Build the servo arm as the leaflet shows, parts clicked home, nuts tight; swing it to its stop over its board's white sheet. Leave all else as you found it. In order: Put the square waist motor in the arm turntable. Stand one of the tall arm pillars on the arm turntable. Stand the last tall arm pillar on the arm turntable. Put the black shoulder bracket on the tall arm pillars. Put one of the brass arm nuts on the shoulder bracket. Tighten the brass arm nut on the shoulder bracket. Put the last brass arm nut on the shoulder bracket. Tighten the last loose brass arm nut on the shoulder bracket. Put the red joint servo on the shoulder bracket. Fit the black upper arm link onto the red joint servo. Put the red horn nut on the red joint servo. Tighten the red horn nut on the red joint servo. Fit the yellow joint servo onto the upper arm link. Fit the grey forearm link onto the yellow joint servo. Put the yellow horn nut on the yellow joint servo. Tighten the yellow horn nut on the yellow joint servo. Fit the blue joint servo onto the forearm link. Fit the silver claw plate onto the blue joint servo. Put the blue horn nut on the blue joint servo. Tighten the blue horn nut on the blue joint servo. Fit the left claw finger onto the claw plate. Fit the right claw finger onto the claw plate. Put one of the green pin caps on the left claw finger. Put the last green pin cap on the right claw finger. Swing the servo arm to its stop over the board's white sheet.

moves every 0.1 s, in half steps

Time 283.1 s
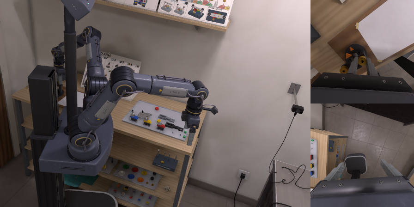C531 R561696510500600500500500400110e485626493 L365754702500600500552500415024e423652674

L500500500500604500515
L500500500501564498509
L500500500501522498500
L500500500500504500500
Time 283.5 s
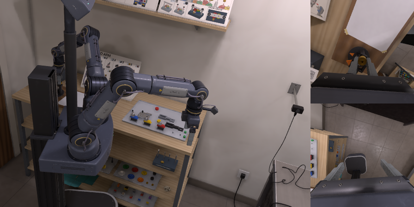C531 R561696510500600500500500400110e485626493 L365754702500600500505500400024e421650672

hold
hold
L498498496500492500500
L498498496500456500500
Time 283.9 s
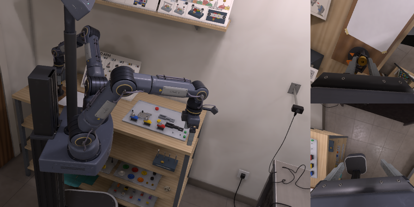C531 R561696510500600500500500400110e485626493 L365754702500600500507500400033e422650673

L500498497500418500500
L500498497500400500500
L500498497500396500500
L498498499500398500500
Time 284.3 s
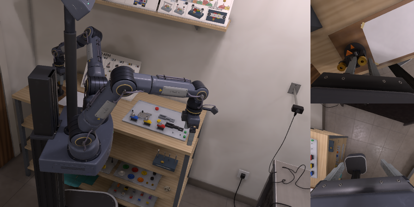C531 R561696510500600500500500400110e485626493 L365754702500600500576500435033e425652675

L498498499500396500500
L500500500500398500500e518518516
L500500497500396500500
L500500497500394500500
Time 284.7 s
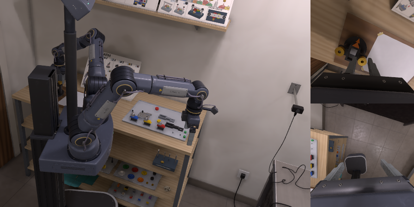C531 R561696510500600500500500400110e485626493 L365754702500600500600500498033e428656678

L498498499500396500500
L498498499500394500500
L500498497502396501500e517520513
L500500497502396501500
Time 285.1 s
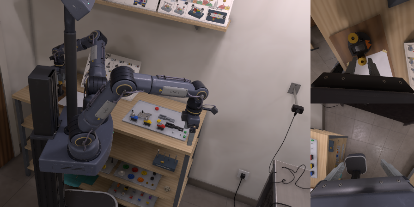C531 R561696510500600500500500400110e485626493 L365754702499600500565501576033e432660681

L500500497501398498500
L498498499501396498500
L498498499500394500500
L498500499500396500500
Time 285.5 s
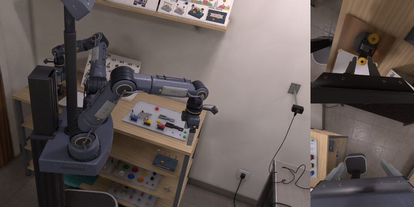C531 R561696510500600500500500400110e485626493 L365754702500600500493500600033e434663683

L498500499500398500500e511522511
L500498497500396500500
L500498497500396500500
L498500496500396500500e508522509
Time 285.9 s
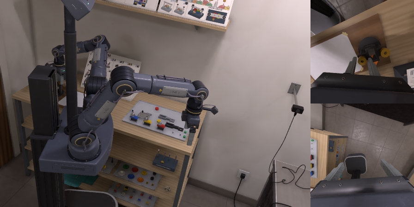C531 R561696510500600500500500400110e485626493 L365754702500600499424501565033e436668685

L498500499500396500500
L500498500500398500500
L498498499502398501500
L498498496502396501500e508522509
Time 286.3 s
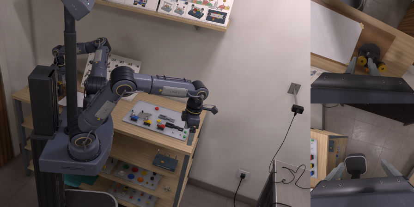C531 R561696510500600500500500400110e485626493 L365754702500600500400500503033e438671687

L500500497500394500500
L498500499500394500500
L498498499500402500500
L500498497500440500500
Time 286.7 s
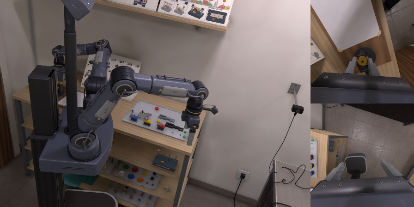C531 R561696510500600500500500400110e485626493 L365754702500600500430500428033e439675688

hold
hold
L497498498501500498481
hold
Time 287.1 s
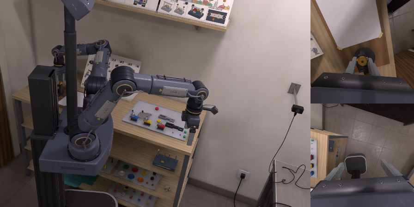C531 R561696510500600500500500400110e485626493 L365754702501600500433500426033e439676688

hold
hold
hold
hold
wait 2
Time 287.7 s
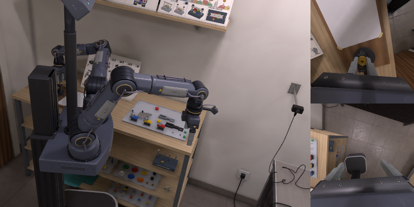C531 R561696510500600500500500400110e485626493 L365754702501600500433500426024e439676688

L500500497502544501500e503500500
L500500497502588501500
L500500497500602500500
L500500497500604500500
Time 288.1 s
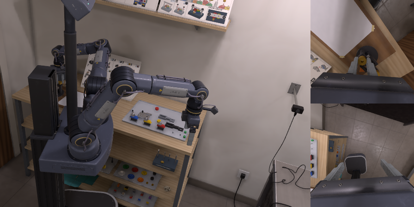C531 R561696510500600500500500400110e485626493 L365754702500600500405500469024e438674687

L500500497500604500500e496484495
L500500497500606500500
L500500497500604500500
L500500497500602500500
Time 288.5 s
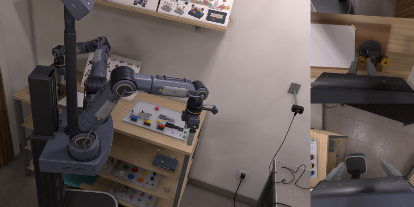C531 R561696510500600500500500400110e485626493 L365754702500600500411500545024e437669686

L497500498500604500500e495486494
L497500498500604500500
L497500498500602500500
L497500498500604500500
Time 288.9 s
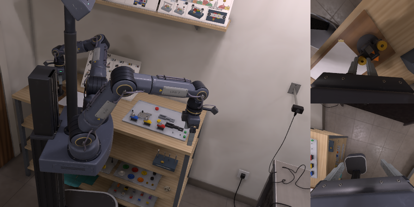C531 R561696510500600500500500400110e485626493 L365754702500600500468500595024e435666684

L498500499500604500500e492484491
L498500499500602500500
L498500499500604500500
L498500499500606500500
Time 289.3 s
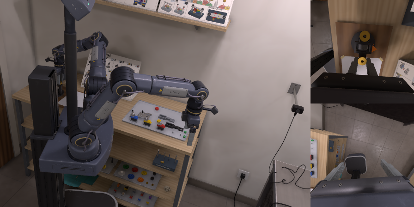C531 R561696510500600500500500400110e485626493 L365754702500600500544501590024e433661682

L498500499500606500500e489484491
L497500500500602500500
L497500500500602500500
L497500500500602500500
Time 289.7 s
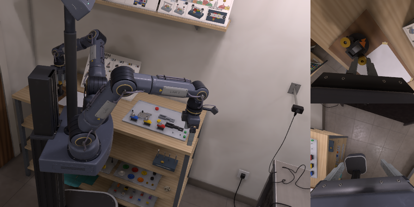C531 R561696510500600500500500400110e485626493 L365754702500600500595501532024e430658679

L497500500500606500500
L498500499500604500500
L500500500500602500500e487490490
L500500500500602500500
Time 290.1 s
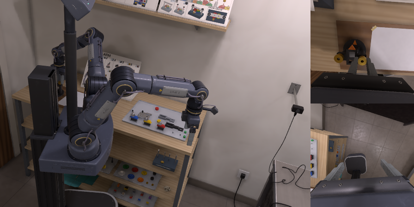C531 R561696510500600500500500400110e485626493 L365754702500600500589500455024e426654677

L500500500500604500500
L500500500500606500500
L500500500500604500500
L500500500500596500515
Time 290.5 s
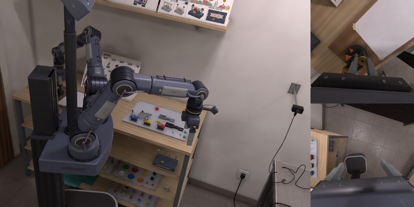C531 R561696510500600500500500400110e485626493 L365754702500600500532500405024e423651673

L500500500501562498509
L500500500501520498500
L500500500500504500500
hold
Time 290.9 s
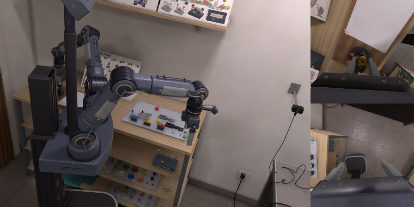C531 R561696510500600500500500400110e485626493 L365754702500600500504500400033e421650672

hold
L498498496500492500500
L498498496500456500500
L500500497500416500500e516514515
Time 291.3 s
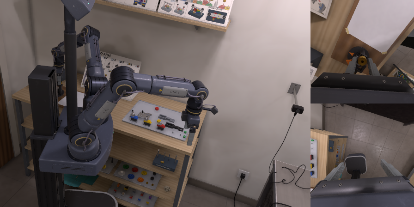C531 R561696510500600500500500400110e485626493 L365754702500600500518500402033e422651673

L498500499500398500500
L500500500500396500500
L500498497500398500500
L500498497500396500500
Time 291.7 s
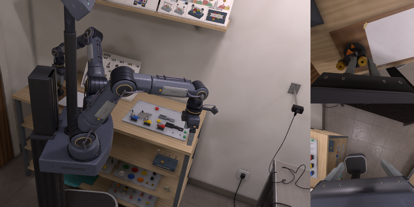C531 R561696510500600500500500400110e485626493 L365755702500600500581500442033e426654676

L500500497500394500500
L498500499500394500500
L497498498500398500500e516520515
L498498499500396500500
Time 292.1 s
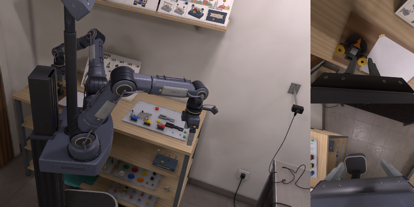C531 R561696510500600500500500400110e485626493 L365754702500600500599500517033e429657679

L500500497500394500500
L500500497502396501500
L500500497502396501500
L498498499501396498500
